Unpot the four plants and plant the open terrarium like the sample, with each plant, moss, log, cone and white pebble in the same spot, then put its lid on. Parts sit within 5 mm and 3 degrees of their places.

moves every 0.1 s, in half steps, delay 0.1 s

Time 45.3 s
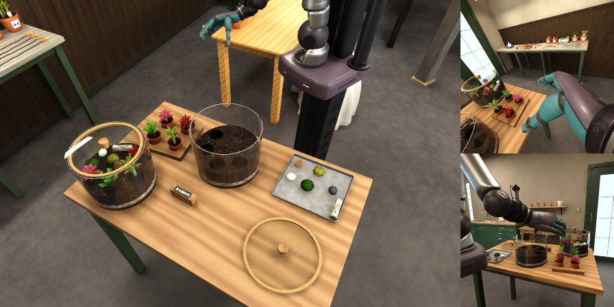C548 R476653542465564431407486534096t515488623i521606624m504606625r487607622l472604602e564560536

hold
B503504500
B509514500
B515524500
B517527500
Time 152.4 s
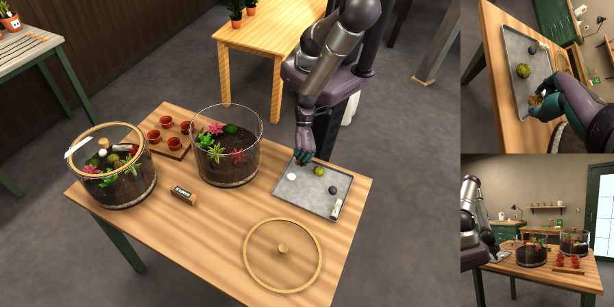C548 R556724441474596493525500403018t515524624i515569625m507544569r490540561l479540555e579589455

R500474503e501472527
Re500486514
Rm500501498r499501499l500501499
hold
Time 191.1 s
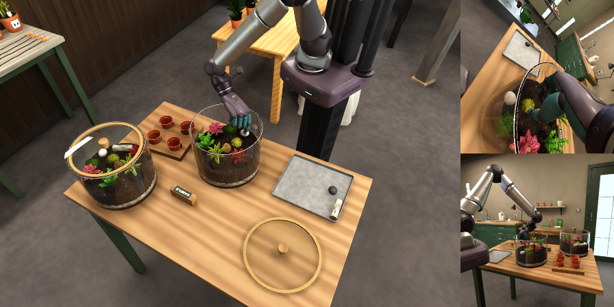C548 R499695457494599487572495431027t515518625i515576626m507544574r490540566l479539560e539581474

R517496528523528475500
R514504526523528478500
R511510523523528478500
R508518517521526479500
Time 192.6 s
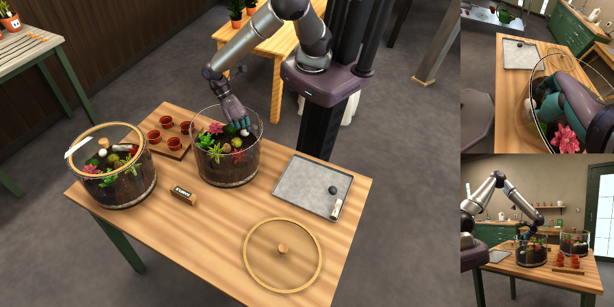C548 R503699464522597511545500411027t515518625i515576626m507544574r490540566l479539560e536588467

R500526503500500503500
R500538503
R500538503
R501532501
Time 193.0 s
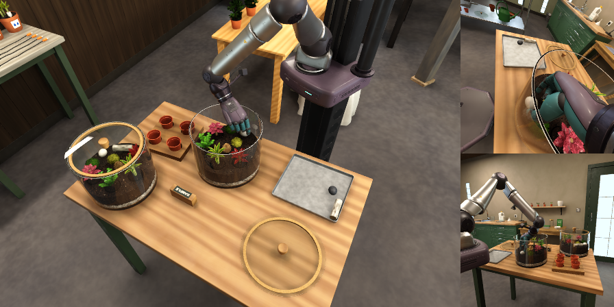C548 R503704464521597511545500411027t515518625i515576626m507544574r490540566l479539560e534590466

R501524501
R500514503
hold
R500502503
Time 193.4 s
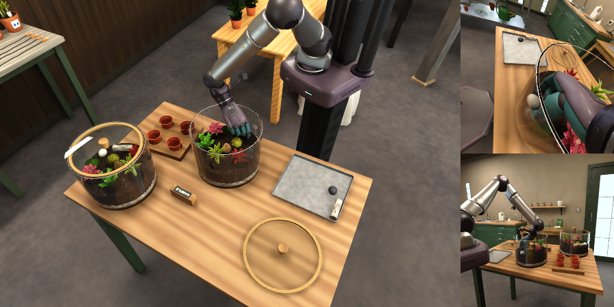C548 R503708464521597511545500411027t515518625i515576626m507544574r490540566l479539560e532593465

R501500501t500506500i500494500
hold
Rt500506500i500494500
Rt500505500i500494500
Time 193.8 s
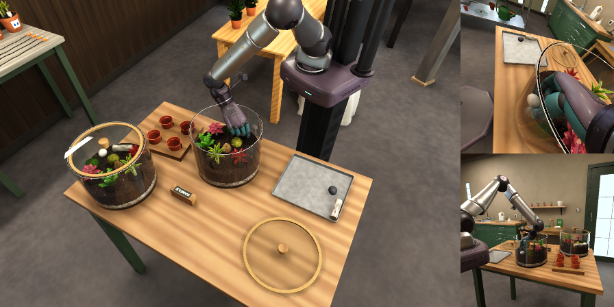C548 R503708464521597511545500411019t515523625i515571626m507544574r490540566l479539560e532593465

Rt500505500i500494500
Rt500502499i500497499
Rt500506498i501494498m500500499r500500498l500500499
Rm500500497r500500497l500500497
Rt501507499i501494499l501500497
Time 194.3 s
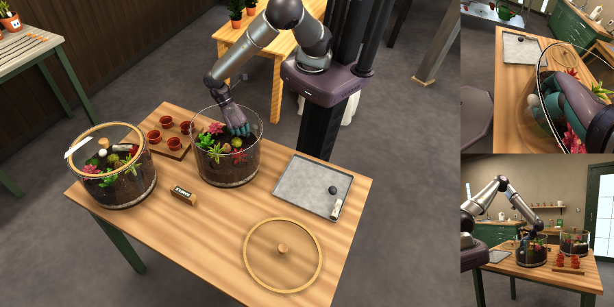C548 R503708464521597511545500411016t515525624i515568625m507544573r490540565l479539559e532593465

R500496503m500500497r500500497
R500492503m500500497r500500497l501501498
R500490503500496500500m500500497
R501490501500494500500
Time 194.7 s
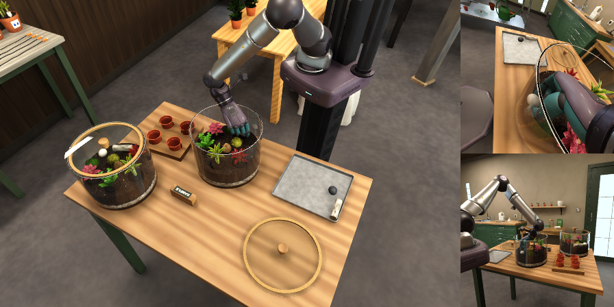C548 R503707464521597511545500411016t515525625i515568626m507544569r490540562l479539556e532592465

R501492501500490500500m500500498r500501498l500501498
R501496501500490500500
R501500501500492500500
R501504501
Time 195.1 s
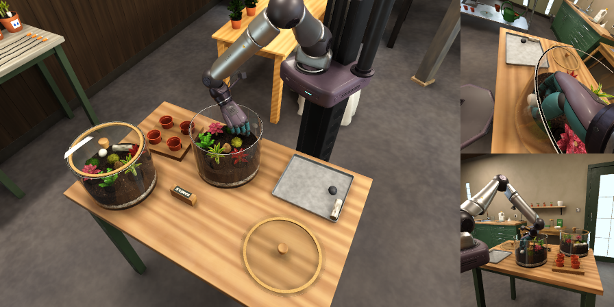C548 R503706464520597512550501413016t515525625i515568626m507544567r491541560l479541554e533592465

R501506501
R500508503t500505499i500495499
Rt500502500i500498500
Rt500499500i500501500
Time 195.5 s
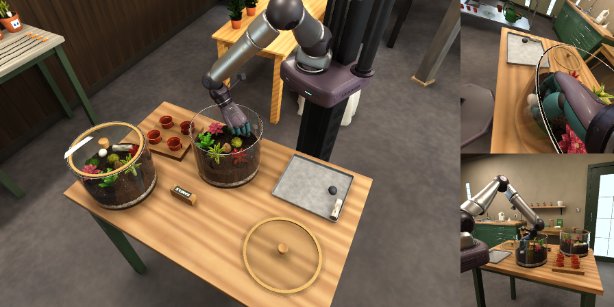C548 R503708464520597512550501414016t515525625i515568626m507544567r491541559l479541554e532593464

Rt500497500i500503500
Rt500495500i500505500
Rt500494500i500505500m500500503r500500502l500499502
Rt500496500i500503500m500500505r500499504l500499504
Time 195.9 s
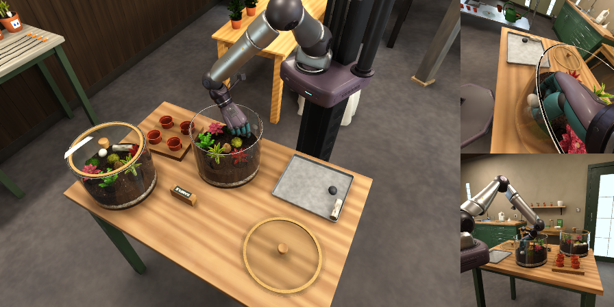C548 R503708464520597512550501414022t515521625i515573626m507544567r491541559l479541554e532593464

Rt500499500m500500506r500499504
Rr499500504l500499504
Rm499500503r499500502l500500502
Rr500500502
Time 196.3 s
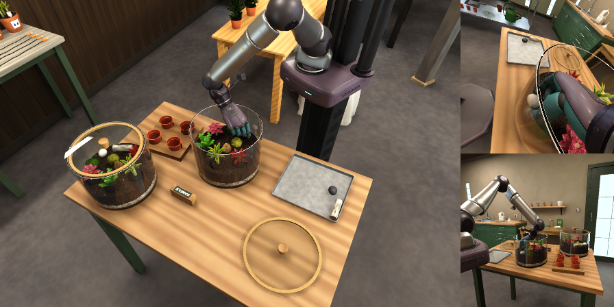C548 R503708464520597512550501414025t515519625i515575626m507544573r490540564l479539558e532593464

Rr500500501l500500501
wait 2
R501476501
R501450501499498499500
R501418501497492500500
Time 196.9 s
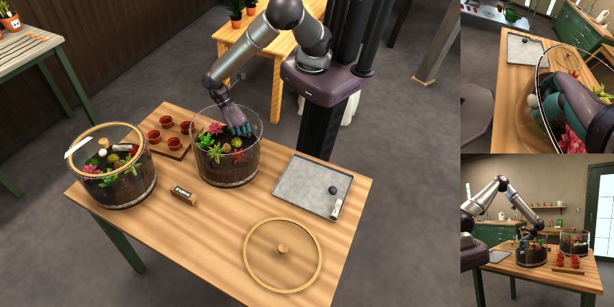C548 R503706464520597512551501414025t515519625i515575626m506543574r490540566l478539560e532593465

R503402503499484501500
R507394499497472503500
R510396493497462503500
R517404486497456503500
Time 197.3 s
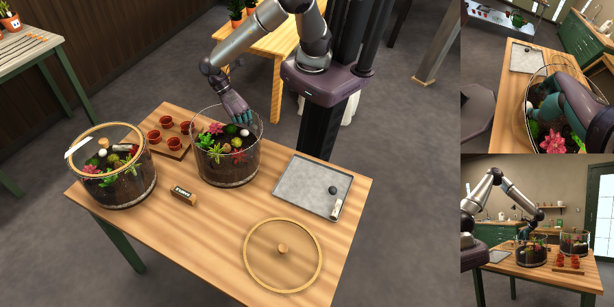C548 R504690463518598513560500420025t515519625i515575626m506543574r490540566l478539560e539584469

R523414480497454503500t500495500i500504500
R530426476497454503500t500483500i500516500
R536438471497456503500t500477500i500522500
R543450464496456501500
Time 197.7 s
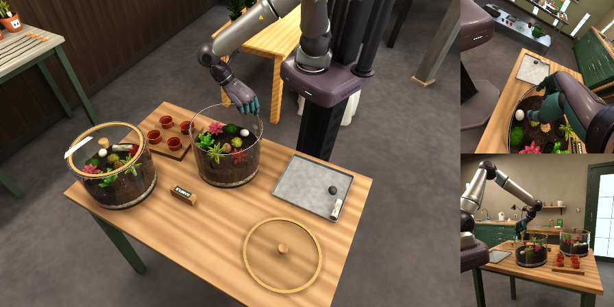C548 R508676460512598515579500439040t515509625i515585626m506544574r490540566l478539560e548577474

R547462457496454501500t500491499
R553474451496454501500
R560486447496454501500
R567498440494454500500
